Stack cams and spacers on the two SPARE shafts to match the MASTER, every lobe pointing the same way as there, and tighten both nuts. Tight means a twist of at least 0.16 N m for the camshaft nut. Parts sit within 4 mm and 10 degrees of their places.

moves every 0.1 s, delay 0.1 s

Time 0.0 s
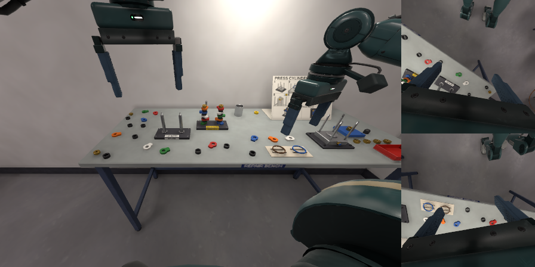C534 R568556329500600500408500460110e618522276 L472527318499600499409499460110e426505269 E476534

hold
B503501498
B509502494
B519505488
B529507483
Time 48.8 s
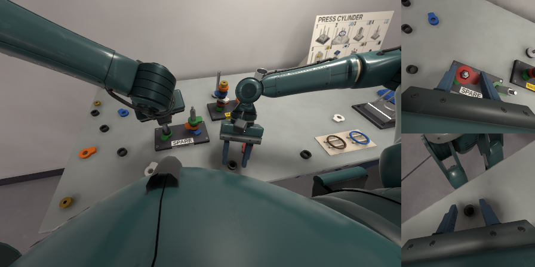C554 R523603289491582443401500515049e598533307 L467584322479582554593500537049e416499282 E489553

R501512501 L500530500e507516512
R500509500 L499522500e505513509
R499506500 L500514500e503509506
Le501505503
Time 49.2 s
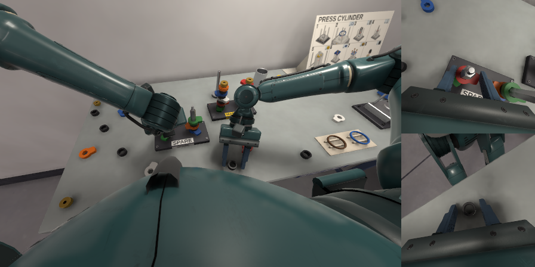C554 R523608289492582443401500515049e597536308 L467596322479582554593500536049e419505287 E489553

L500502500
hold
hold
R500500501500500500460 L500501500499500499514
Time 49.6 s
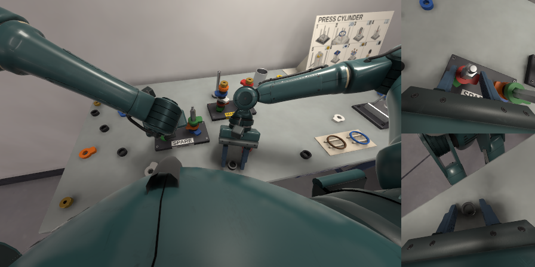C554 R523609289492582443401500515049e597536308 L467598322479582554593500537049e420507288 E489553

R500500501500500500460 L500501500499500499513
R500500500500500500460
R500500499500500500465
hold
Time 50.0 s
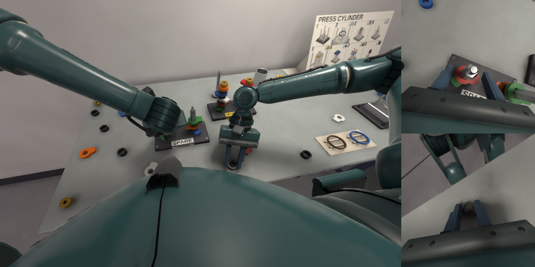C554 R523609289492582443401500515029e597536308 L467598322479582553593500537062e419507288 E489553

hold
R500491501 L501490497499500500500
R500475501500502500500 L503474491496501499500e492481487
R495460505501505500500 L503459485492503497484e481473477
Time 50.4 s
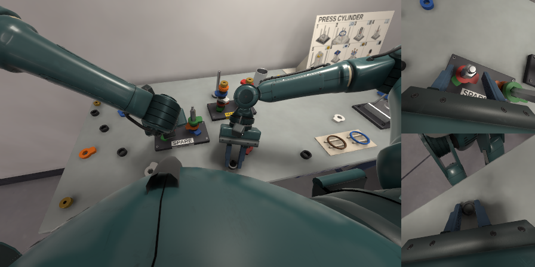C554 R523606289491582443401500515028e597535308 L467595321479583552593500537062e419506287 E489553

R488451512500508500500 L500448480488504495500
R478451522499509500500 L485462478484505494500
R469459532499509500500e477481512 L463493479482505495500
R463467539499509500500e469482516 L448520483482505495500
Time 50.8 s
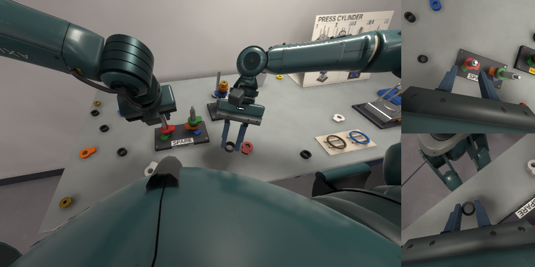C554 R516586297484582445404500527028e598528307 L463578312489593536595500531046e406497276 E489553

R461471541500509500500 L445534486483505495500
R461473541500509500500 L446538487485504496500
R462474540500509500500 L447538487486504497500
R466481535500508501500 L454535488487504498500
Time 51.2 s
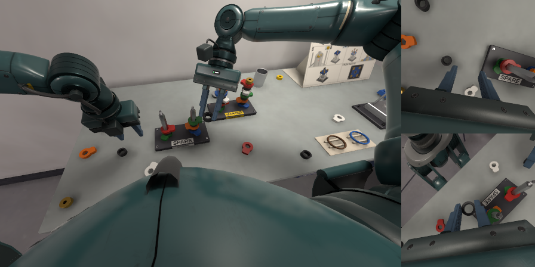C554 R500574314478582447408501539028e584521313 L441592306497599513597499524046e383510264 E489553

R474493527501507501500 L465530491490503499500e481528485
R484501517501505500500 L479520494494502500500
R493502508 L491509497497501500500
R499501502
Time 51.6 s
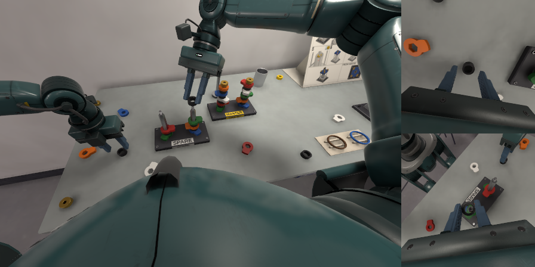C554 R490570324473582450412500547028e572520317 L428603302500600500598500520046e374521257 E489553

hold
L500500501
hold
R500502500
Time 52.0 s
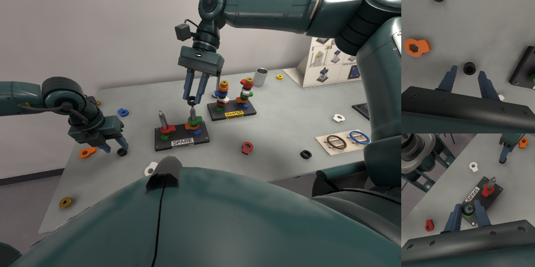C554 R490571325473582450412500547028e572521317 L428603302500600500598500520046e374522257 E489553

R500511499e500503501
R500520499e500507502
R500521500e500508502
R500518501e501507501
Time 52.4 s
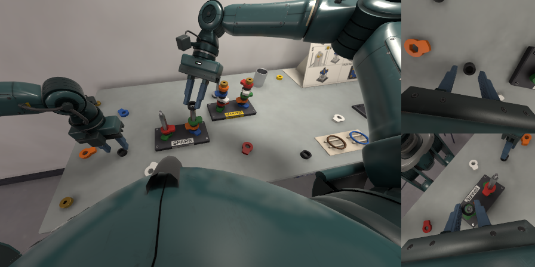C554 R490576324473582450412500547028e572522318 L428603302500600500598500520046e374522257 E489553

R500517500e499508502 L501505499
R500518500e499508502 L503509499
R500519500e499508502 L503512499
R500519500e498508502 L501512500
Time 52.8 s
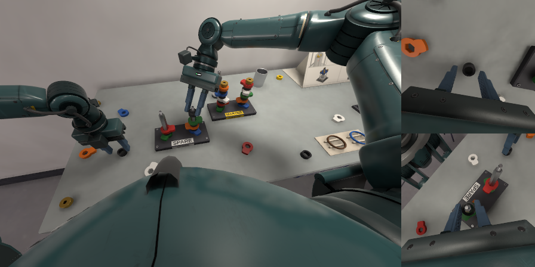C554 R490584324473582450412500547028e572526318 L429606302500600500598500520046e374522258 E489553

R500515500e499506501 L500509500
R500509500 L500505500
R500504500
hold
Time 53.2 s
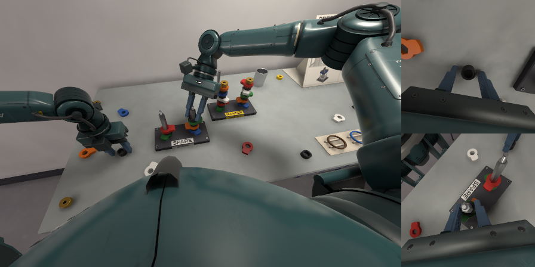C554 R490589324473582450412500547028e571528319 L429609302500600500598500520046e375524259 E489553

hold
R500501500500500500518 L500500500500500500460
L500500500500500500460
L500500500500500500460
L500500500500500500464
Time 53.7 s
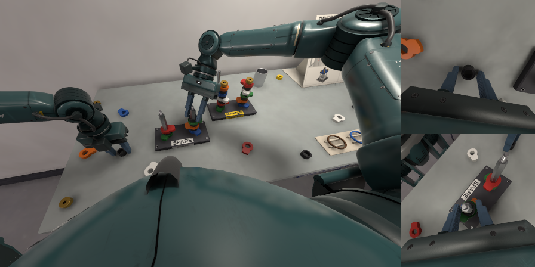C554 R490589324473582450412500547038e571528319 L429609302500600500598500520036e375524259 E489553

hold
hold
R505493506500501500500 L500492501
R512481516502502499500 L501477501
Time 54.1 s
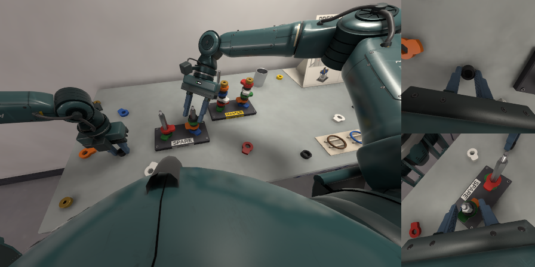C554 R490589324473582450412500547046e571528319 L429609302500600500598500520029e375524259 E489553

R527476521504504498508 L505462505
R545481521506506497500e533485486 L512453511
R558492516506507496500e544489480 L522454521
R564502510506507496500e548496476 L531462530
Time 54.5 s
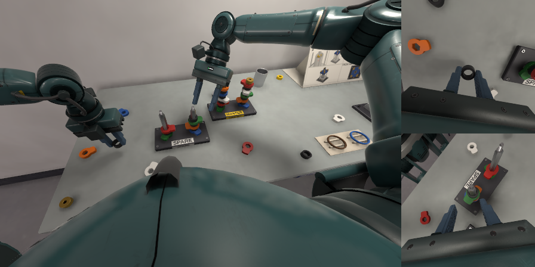C554 R502582332473586456415500552054e580524316 L431595305500600500598500520029e376518258 E489553

R566509506506506495500e547501473 L538470533
R566511504506506495500e545505470 L543473531
R565510504505506495500e540506469 L546473521
R566510504505507495500e537507467 L547472510
